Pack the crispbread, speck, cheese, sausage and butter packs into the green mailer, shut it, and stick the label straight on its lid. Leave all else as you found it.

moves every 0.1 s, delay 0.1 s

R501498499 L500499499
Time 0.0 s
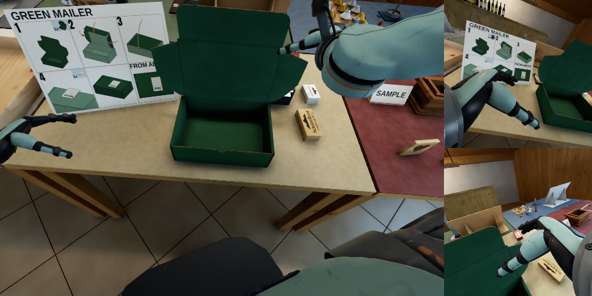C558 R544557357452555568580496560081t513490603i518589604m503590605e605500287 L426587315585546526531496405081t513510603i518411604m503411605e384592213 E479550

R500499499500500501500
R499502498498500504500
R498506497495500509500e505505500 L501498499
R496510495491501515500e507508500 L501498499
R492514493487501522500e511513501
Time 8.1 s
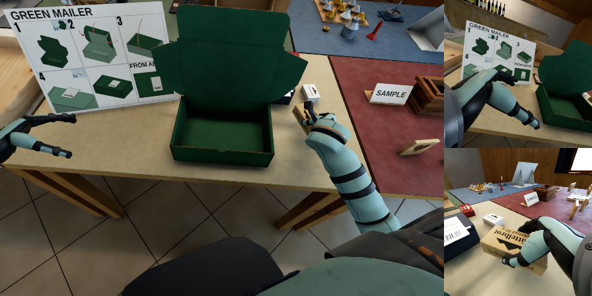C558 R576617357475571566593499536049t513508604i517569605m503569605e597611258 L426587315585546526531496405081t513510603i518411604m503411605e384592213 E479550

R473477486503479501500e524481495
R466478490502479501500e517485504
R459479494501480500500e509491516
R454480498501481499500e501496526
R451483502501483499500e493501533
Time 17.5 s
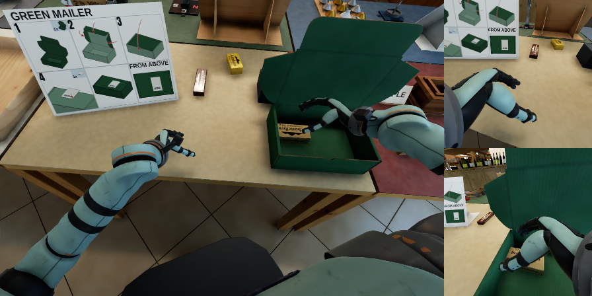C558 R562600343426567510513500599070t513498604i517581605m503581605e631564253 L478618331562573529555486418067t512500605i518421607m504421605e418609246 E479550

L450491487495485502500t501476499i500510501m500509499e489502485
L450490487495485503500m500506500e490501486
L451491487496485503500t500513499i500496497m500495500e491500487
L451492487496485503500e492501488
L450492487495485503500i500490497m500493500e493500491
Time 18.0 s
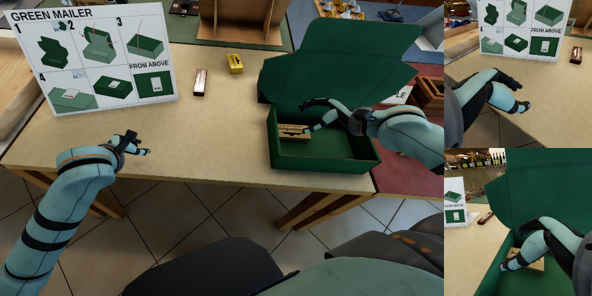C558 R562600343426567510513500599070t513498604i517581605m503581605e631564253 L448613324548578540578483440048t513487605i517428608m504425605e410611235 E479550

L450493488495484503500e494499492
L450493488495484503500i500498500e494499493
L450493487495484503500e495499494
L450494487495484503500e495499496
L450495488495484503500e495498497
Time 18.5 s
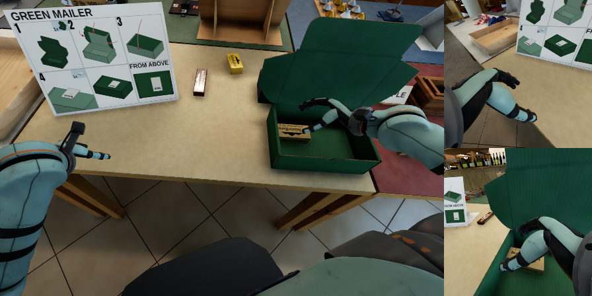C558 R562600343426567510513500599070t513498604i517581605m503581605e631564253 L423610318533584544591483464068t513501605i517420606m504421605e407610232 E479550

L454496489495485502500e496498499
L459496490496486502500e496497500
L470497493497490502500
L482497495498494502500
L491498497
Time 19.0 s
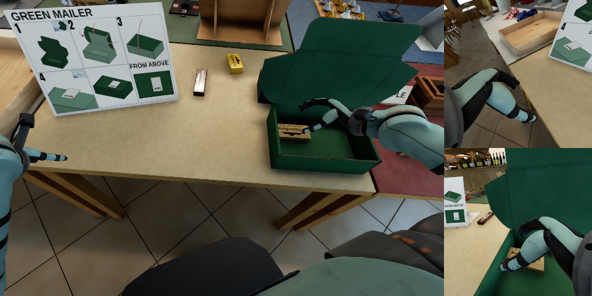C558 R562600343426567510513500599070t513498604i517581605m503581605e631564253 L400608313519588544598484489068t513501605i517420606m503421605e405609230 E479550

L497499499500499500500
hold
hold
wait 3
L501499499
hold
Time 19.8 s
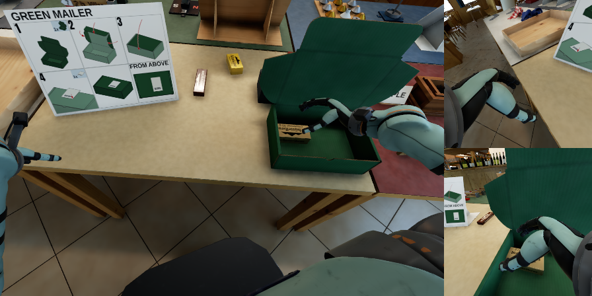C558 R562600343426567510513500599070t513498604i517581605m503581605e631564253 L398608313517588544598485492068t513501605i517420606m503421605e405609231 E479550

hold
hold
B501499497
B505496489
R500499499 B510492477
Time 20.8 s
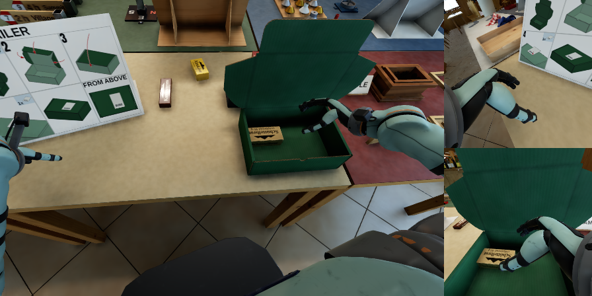C558 R562600343426567510513500599070t513498604i517581605m503581605e630564255 L398609313518588544598485492068t513501605i517420606m503421605e405609227 E479550

B529473426
B530473424
B530473424
B529473427
B527475432
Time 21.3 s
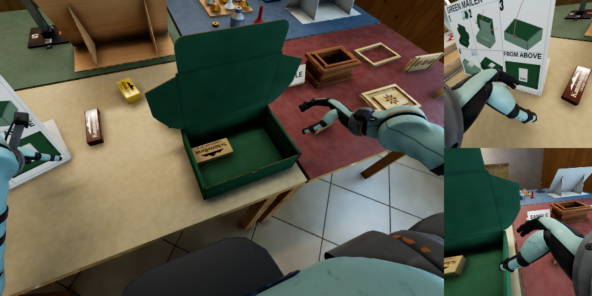C558 R562600343426567510513500599070t513498604i517581605m503581605e631564253 L398609313517588544598485492068t513501605i517420606m503421605e406609230 E479550

B524478439
B521481447
B517485457
B512489469
B508494481
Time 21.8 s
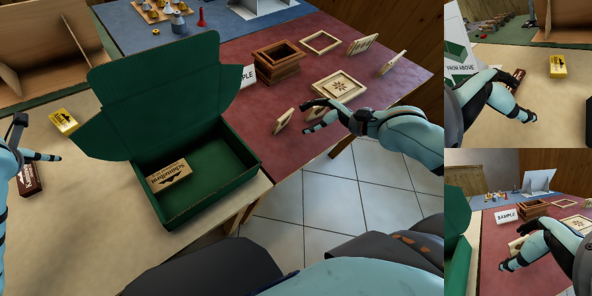C558 R562600342426567510513500599070t513498604i517581605m503581605e631564252 L398608312517588544598485492068t513501605i517420606m503421605e405609230 E479550

hold
hold
hold
hold
hold
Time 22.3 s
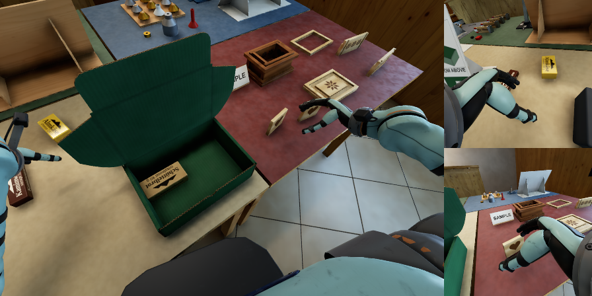C558 R562600343426567510513499599070t513498604i517581605m503581605e631564254 L398608313517588544598485492068t513501605i517420606m503421605e405609231 E479550

L500499500
hold
hold
hold
E510500
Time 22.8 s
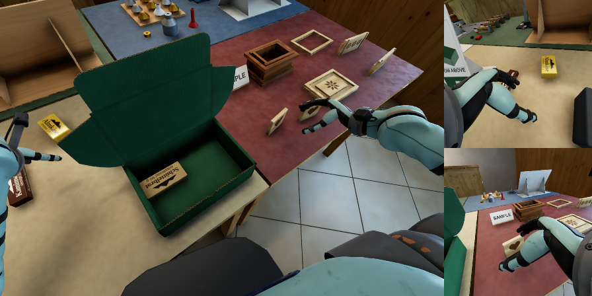C558 R562600343426567510513500599070t513498604i517581605m503581605e631564253 L398609313517588544598485492068t513501605i517420606m503421605e405609231 E479550

E534500
E562500
E578500
E574500
E550500
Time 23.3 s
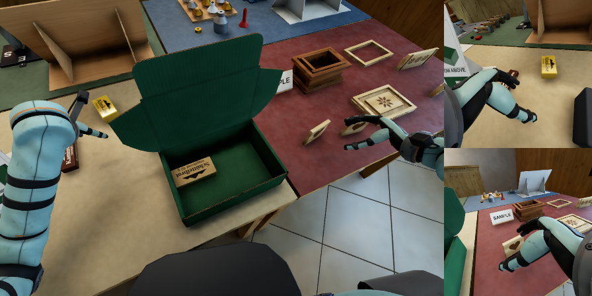C558 R587600324431567528537500593070t513498604i517581605m503581605e632564220 L421608336528588538593485467068t513501605i517420606m503421605e407609254 E494550

hold
hold
hold
hold
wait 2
R496499500500498500500t500498500i500502500m500503500 L495501500501498501500
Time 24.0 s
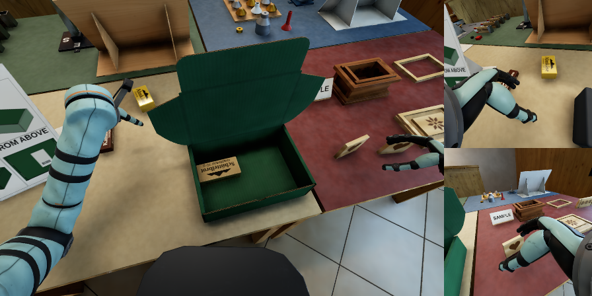C558 R598600312435567537549500587070t513498604i517581605m503581605e629564203 L435608345532588534588485456068t513501605i517420606m503421605e411609266 E501550

R491501502500495500500t500492499i500508499m500508500 L490504501503496503500
R484504506500491500500t500492499m500509500 L483509503505492505500
R477507508500487501500 L475513505505488507500
R472511510500484501500 L471515506504484507500
R471514511500483501500 L470515505502482506500
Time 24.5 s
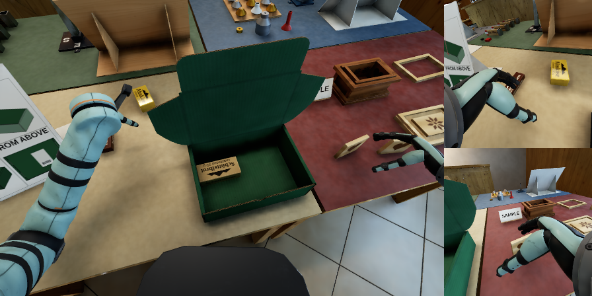C558 R591602315430566528537500593081t513490603i517589604m503589605e632562210 L427613347521588542594494466068t513501605i517421606m503421605e407608264 E501550

R470517511500482501500 L472513502498481504500e516506503
R468519511500482501500 L475510501495481502500e531510508
R467522511501481501500 L478510501493481501500e538510513
R468525511501481500500 L480511502492481500500e538505517
R470524511500483500500 L482511503491482500500e533499520
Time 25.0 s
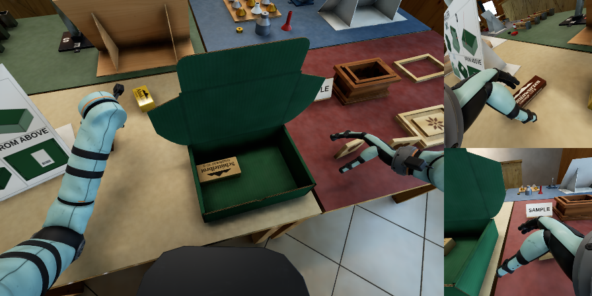C558 R575613320424565503504500600081t513490603i517589604m503590605e631574227 L412620349501591541600499500068t513501605i517421606m503421605e418612266 E501550

R473522509500486500500 L485510504492485500500e526495520
R480516506500490500500 L489507502494489500500
R488509503500494500500 L493504500497493500500
R495503500500497500500 L497501499499497500500
L499499499
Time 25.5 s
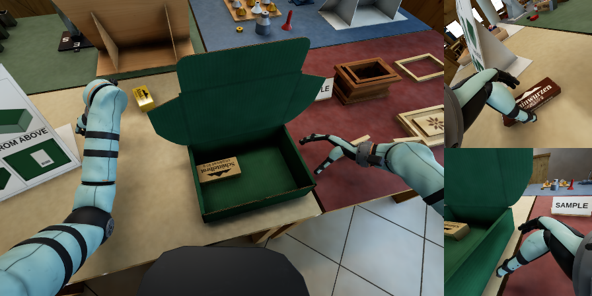C558 R562624324425564484480500598081t513490603i517589604m503590605e623587239 L405626350493596529597500525068t513501605i517421606m503421605e430610273 E501550

hold
R499498499
L499500500t500498500i500502500m500503500
L499506501t500496500i500504500m500505500
L499512502t500496500m500505500
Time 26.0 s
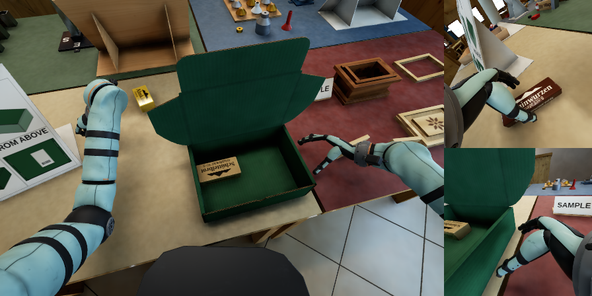C558 R562624324425564484480500598081t513490603i517589604m503590605e623587240 L405626351493596529597500525067t513501605i517421606m503421605e429610274 E501550

L499515503t499496500i500504500m500505500
L499515502t499496500i500504500m500505500
L499509501t500496500i500504500m500505500
Lt500496500i500504500m500505500
Lt500496500i500504500m500505500
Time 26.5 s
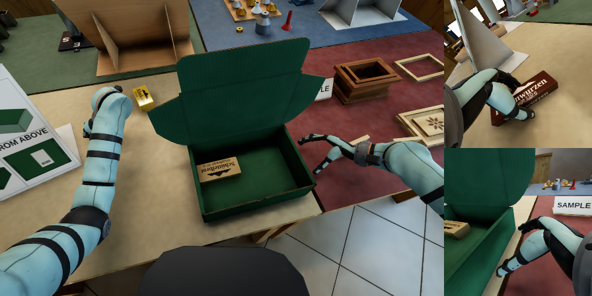C558 R562624324425564484480500598081t513490603i517589604m503590605e623587239 L404633352492596528597500525054t513495605i517427606m504429605e428610273 E501550

Lt500496500i500504500m500505500
Lt500496500i500504500m500505500
Lt500496500i500504500m500499500
Lt500496500i500505500m500498500
Lt500496500i500505500m500498500
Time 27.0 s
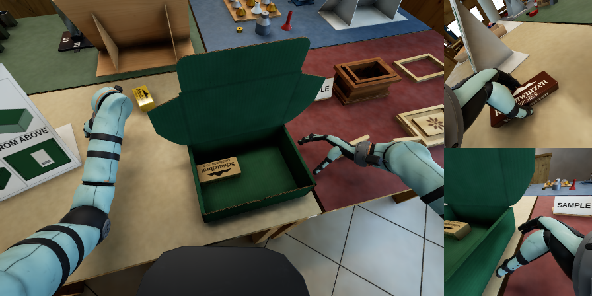C558 R562624324425564484480500598081t513490603i517589604m503590605e623587240 L404633352493596529597500525043t513489605i517433606m504435605e428610273 E501550

Lt500501500i500506500
Lt500496500i500503500m500502500
Lt501486498i500508498m500505499
Lt502476495i500513497m500508499
Lt502475494i500515496m500507498
L499498499t502475493i500518495m500508498
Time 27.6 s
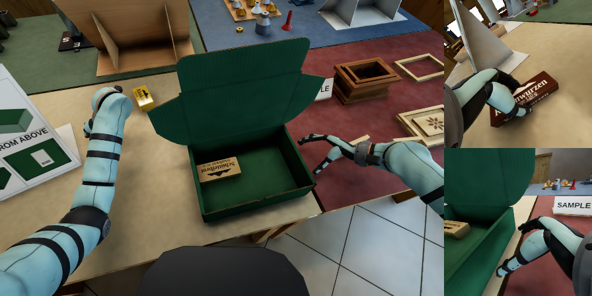C558 R562624324425564484480500598081t513490603i517589604m503590605e623587239 L404633352493596529597500525037t513485604i518437605m504436605e428610273 E501550

L499492498m500509498
L500486495500501500500
L504485481502506502500t502475493i499518496m500508498e497509483
L507487465503511504500e491517463
L511491454504513505500e489519451
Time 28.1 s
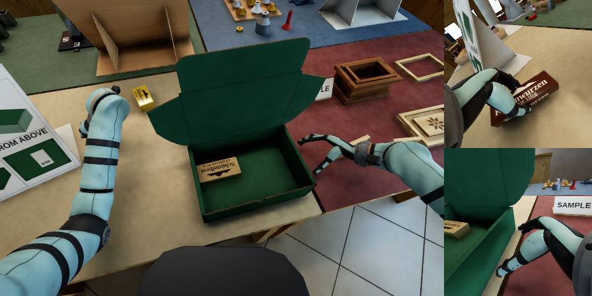C558 R562624324425564484480500598081t513490603i517589604m503590605e623587239 L406628344492595532599502517037t512486604i518437605m504436605e426614264 E501550

L516494451504514504500e489516445
L524494454504512503500e495512449
L531493458505510501500e503509456
L537492463505508499500e511507463
L541491466504506499500e516505470
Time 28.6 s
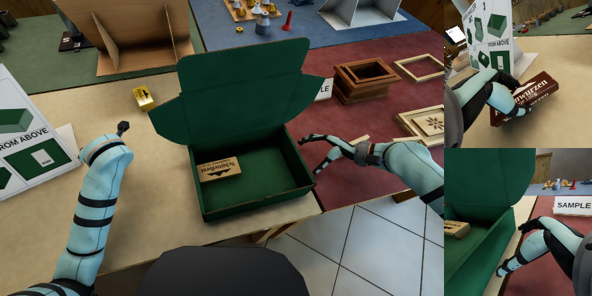C558 R562624324425564484479500598081t513490603i517589604m503590605e623587240 L418625323495591541600506497037t512486604i518437605m504436605e424620243 E501550

L543490469504504498500e520504476
L544489472505504497500
L545488475504506497500t504475493
L546488477504508498500
L547487480504510498500
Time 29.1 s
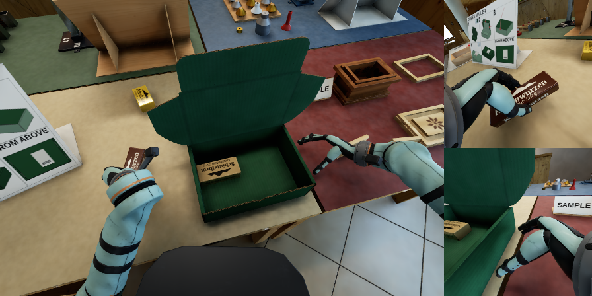C558 R562624325425564484480500598081t513490603i517589604m503590605e623587240 L443619308503587549599504487037t513486604i518437606m504436605e434622229 E501550

L547485484503513498500
L546484489502517499500
L544483493502519500500
L541484498502521501500
L537485501501521501500e503501520
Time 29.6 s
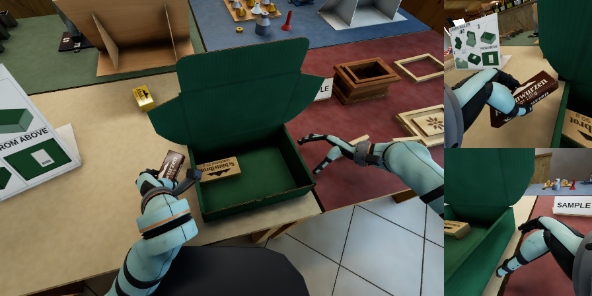C558 R562624325425564484480500598081t513490603i517589604m503590605e623587240 L468611302518585550591505460036t514486604i518437606m503436605e442622227 E501550

L534487501500521501500e504500522
L533488501499521502500e507500520
L533490501498521503500t501475493e511499519
L533492501497521503500e512498518
L531494500496520504500e512497519
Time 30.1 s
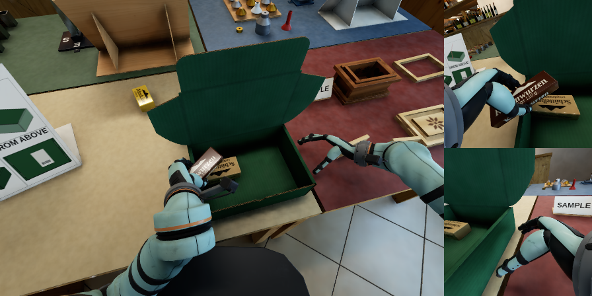C558 R562624324425564484480500598081t513490603i517589604m503590605e623587240 L489605303532587537566507425036t513485604i518437606m503436605e447622239 E501550

L530496498495520505500e511496522
L529499498494519506500e510495523
L528502498493518506500e509495523
L527509497493518506500e502495525
L524516497493517506500e494495526
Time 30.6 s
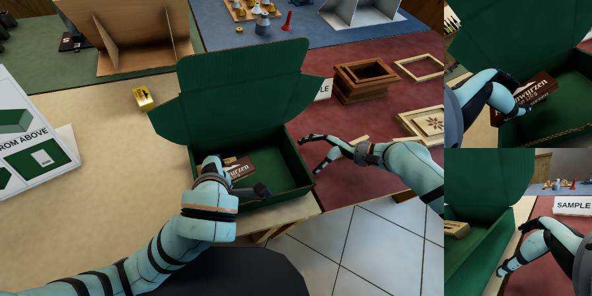C558 R562625325425564484480500598081t513490603i517589604m503590605e623587240 L504606301532593517539504408036t513485604i518437606m503436605e451620248 E501550

L516524498495511504500e482496524
L507530499498505501500
L501526499499502500500
L499517499
L499508499
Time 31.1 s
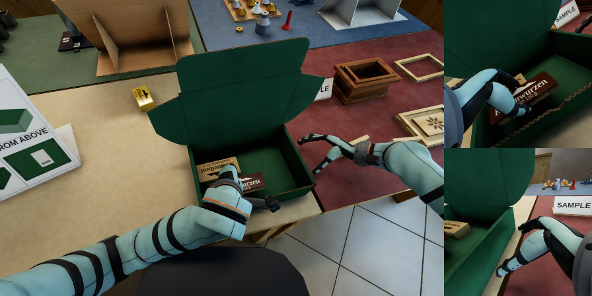C558 R562624324425564484480500598081t513490603i517589604m503590605e623587240 L510620300528596508525500403036t513485604i518437606m503436605e443618259 E501550

hold
hold
hold
L499504500
L499511499
L499517499e486496509
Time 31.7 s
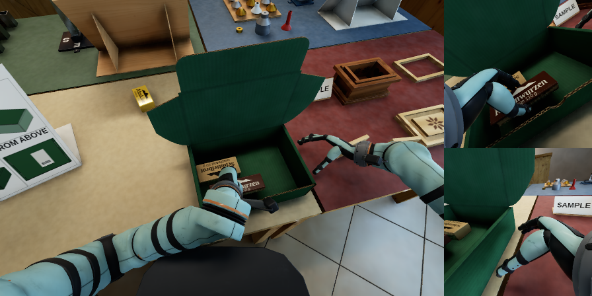C558 R562624324425564484480500598081t513490603i517589604m503590605e623587240 L510623301528596507525500403036t513485604i518437606m503436605e440618260 E501550

L499520500
L499516499
L499511499
L499505499
hold
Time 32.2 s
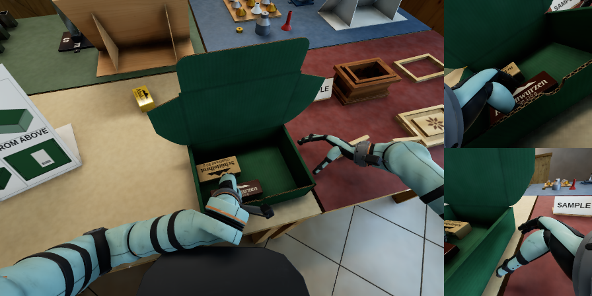C558 R562625324425564484480500598081t513490603i517589604m503590605e623587240 L510632301528596508525500403036t513485604i518437606m503436605e434616263 E501550

hold
hold
L499500500t501487498i499509498m500504499
Lt500499500i500501500m500501500
Lt500501500i500499500m500499500
Lt500501500i500498500m500498500
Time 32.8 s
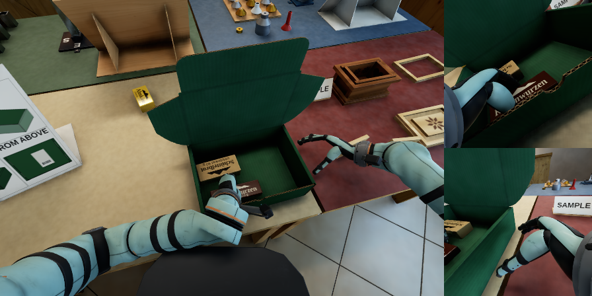C558 R562625325425564484480500598081t513490603i517589604m503590605e623587240 L510633301528596508525500403039t513487604i518436606m504436605e434616263 E501550

L499499499t500501500i500498500m500497500
L499497499t500502500i500497500m500496500
L499492499t500508500i500492500m500490500
L499485499t500512500i500488500m500486500
L500473499t500515500i500484500m500483500e514503496
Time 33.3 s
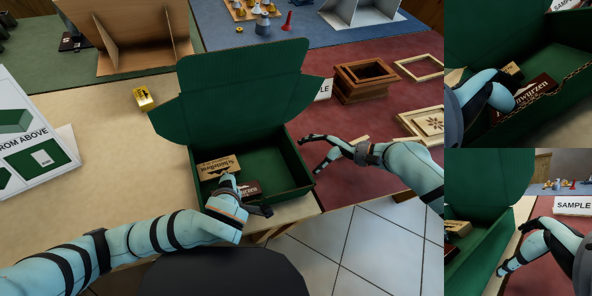C558 R562625324425564484480500598081t513490603i517589604m503590605e623587240 L510630301528596507525500403055t513495605i518428606m504426605e435617262 E501550

L498463499501499500500t500514499i500486499m500484500e522504493
L489462502502494498500i500491499m500491500e521505485
L480467505502488495500i500496499m500497500e517506481
L473475507503484494500e509505482
L469482508504481494500e503504484
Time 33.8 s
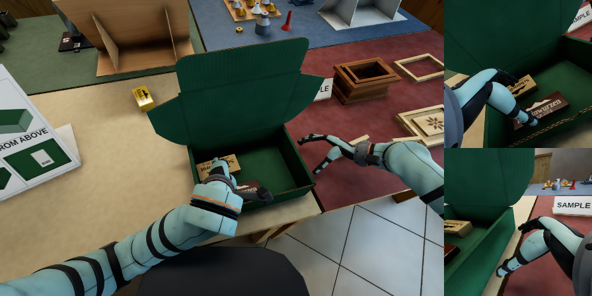C558 R562624324425564484480500598081t513490603i517589604m503590605e623587240 L502612303533593514540500408081t513508604i518413605m504412605e444620254 E501550

L467487508504480495500e499503486
L465491508504480495500e497503487
L463493508504480496500e497504484
L462496507504480497500e496503484
L460500506504480497500e491503487
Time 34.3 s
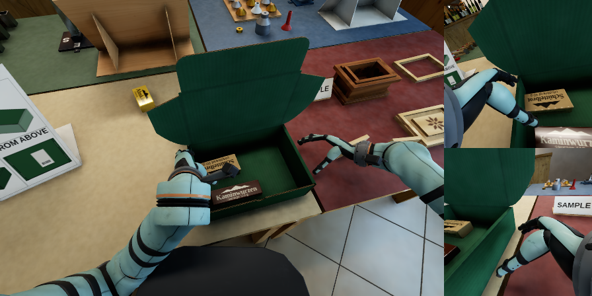C558 R562624325425564484480500598081t513490603i517589604m503590605e623587240 L486608308533589531567500426081t513508604i518413605m504412605e443621247 E501550

L458502507504480497500e488502488
L454504508503480498500e490501486
L452505509502480499500e489500488
L450506510502482500500e484500493
L449506512502484500500e481499497
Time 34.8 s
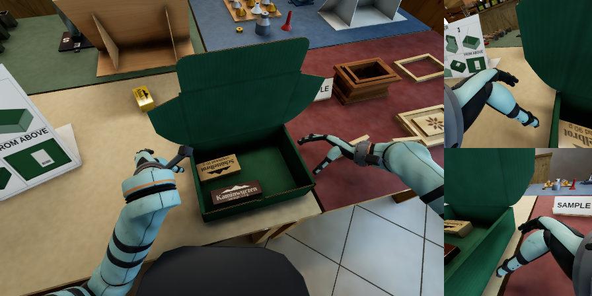C558 R562624325425564484480500598081t513490603i517589604m503590605e623587240 L459610314522586546591499458081t513508604i518413605m504412605e436622239 E501550

L450505514501487500500e479498501
L450505515499489501500e478497504
L450505516499491502500e476496507
L451505519499493502500e474494509
L456505526499493501500e476493517
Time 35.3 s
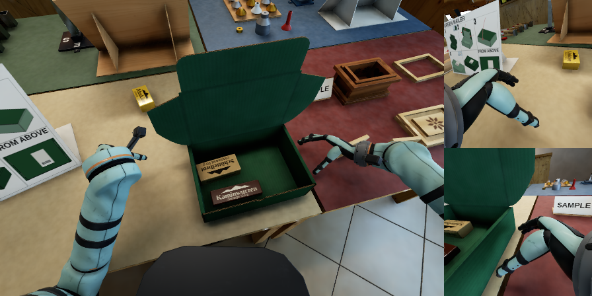C558 R562624324425564484480500598081t513490603i517589604m503590605e623587240 L432614323512587548597500475081t513508604i518413605m504412605e424620241 E501550

L463505534499493501500e480491525
L473506542500493501500e487490533
L483505547501493501500e494488538
L494505549501493500500e500487542
L502505551502494500500
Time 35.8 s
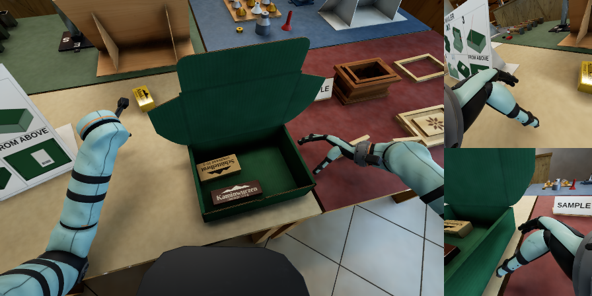C558 R562624324425564484480500598081t513490603i517589604m503590605e623587240 L420618346506588548599500488081t513508604i518413605m504412605e419615260 E501550

L507504551503495500500
L510503550503495500500e511480542
L512504550503494500500e512476543
L511504549503494500500e514473542
L510503546503495500500e515472539
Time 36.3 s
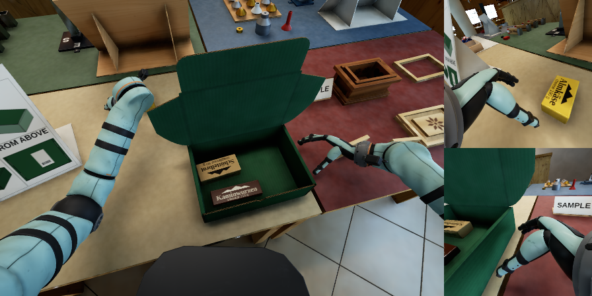C558 R562624324425564484480500598081t513490603i517589604m503590605e623587240 L425621371501586551600500498081t513508604i518413605m504412605e424606278 E501550

L510502541503496499500e515471535
L507501529
L503499517502499500500
L500498507501499500500
hold
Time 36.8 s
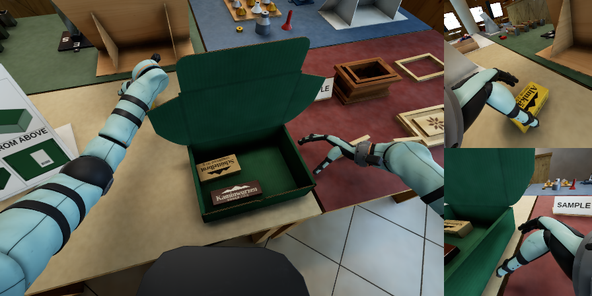C558 R562624324425564484480500598081t513490603i517589604m503590605e623587239 L429623388498585553600500504081t513508604i518413605m504412605e431593294 E501550

L499498500
hold
hold
L499507500t500494501i500505501m500503500
L500516502t500492501i500507501m500505500
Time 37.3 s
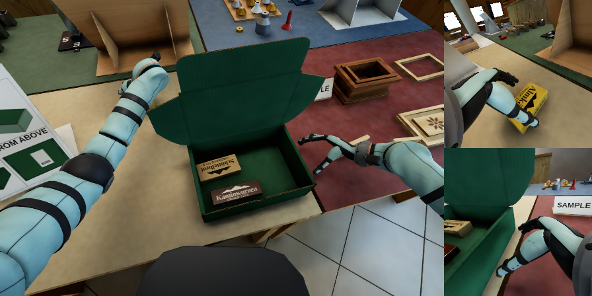C558 R562624324425564484480500598081t513490603i517589604m503590605e623587239 L429624389498585553600500504081t513507604i518414605m504413605e432593295 E501550

L500519503500501500500m500505500
L499517503t500495500i500504500m500505500
L499510501t500496500i500504500m500505500
Lt500496500m500505500
Lt500495500i500499500m500505500
